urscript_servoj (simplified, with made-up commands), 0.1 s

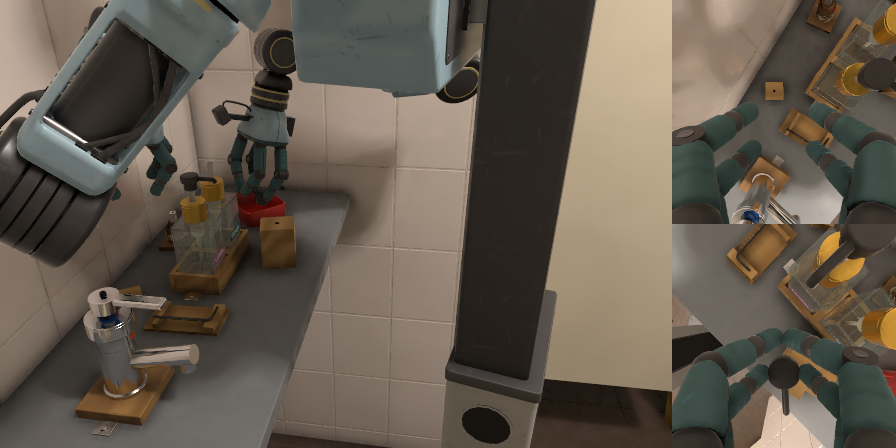R joints -8 31 -30 130 28 -88 72, 322 -108 990, 15 27 -95, 87 -49 0, 0, tips 19 -8 128, 19 7 127, -19 20 131, -19 -20 131. L joints 35 28 -59 115 34 -90 111, 427 41 1048, 30 -16 -94, -68 -73 -9, 39, tips 19 28 131, 19 -28 131, -19 -28 131, -19 28 131. Torso joints 903. Base. Camera -150 623 1376, 36 -81 -47, -92 -39 -2
right: servoj([-0.1423, 0.5341, -0.5204, 2.2662, 0.4893, -1.5352, 1.2636])
right: rq_move(255)
right: set_thumb([0.019, -0.008, 0.128])
right: set_index([0.019, 0.007, 0.127])
right: set_middle([-0.019, 0.020, 0.131])
right: set_ring([-0.019, -0.020, 0.131])
left: servoj([0.6095, 0.4915, -1.0363, 2.0158, 0.5856, -1.5767, 1.9460])
left: rq_move(165)
left: set_thumb([0.019, 0.028, 0.131])
left: set_index([0.019, -0.028, 0.131])
left: set_middle([-0.019, -0.028, 0.131])
left: set_ring([-0.019, 0.028, 0.131])
set_torso([0.903])
set_base([0.000, 0.000, 0.0000])

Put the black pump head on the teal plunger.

right: servoj([-0.0824, 0.4393, -0.4369, 2.2972, 0.4045, -1.6820, 1.5226])
right: rq_move(238)
right: set_thumb([0.019, -0.011, 0.129])
right: set_index([0.019, 0.011, 0.128])
right: set_middle([-0.019, 0.011, 0.128])
right: set_ring([-0.019, -0.011, 0.128])
left: rq_move(164)
set_base([0.000, 0.000, -0.0001])
